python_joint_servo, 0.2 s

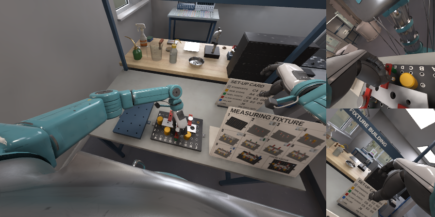R joints 42 63 -39 134 17 -69 62, 502 -270 384, 56 0 -83, 83 0 56, 65, tips 15 6 125, 24 87 125, 7 87 126. L joints 59 11 -79 66 96 -78 -89, 381 5 96, 0 0 -100, 72 69 0, 22, tips 24 -28 124, 24 -66 125, 5 -65 125. Torso joints 472. Base. Head 14 53. Camera 97 17 660, 58 15 -80, 25 -97 0
right.servo_j([0.739, 1.103, -0.685, 2.345, 0.293, -1.206, 1.090])
right.gripper.move(0.065)
right.move_thumb(0.015, 0.006, 0.125)
right.move_index(0.024, 0.087, 0.125)
right.move_middle(0.007, 0.087, 0.126)
left.servo_j([1.027, 0.196, -1.379, 1.147, 1.683, -1.355, -1.560])
left.gripper.move(0.022)
left.move_thumb(0.024, -0.028, 0.124)
left.move_index(0.024, -0.066, 0.125)
left.move_middle(0.005, -0.065, 0.125)
torso.move(0.472)
base.move(0.000, 0.000, 0.000)
head.move(0.250, 0.933)

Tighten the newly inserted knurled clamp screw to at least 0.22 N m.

right.servo_j([0.739, 1.104, -0.685, 2.345, 0.295, -1.205, 1.090])
right.gripper.move(0.066)
right.move_index(0.024, 0.086, 0.125)
left.servo_j([0.961, 0.358, -1.361, 1.412, 1.547, -1.080, -1.069])
left.gripper.move(0.025)
left.move_thumb(0.024, -0.027, 0.124)
left.move_index(0.024, -0.067, 0.125)
left.move_middle(0.005, -0.067, 0.125)
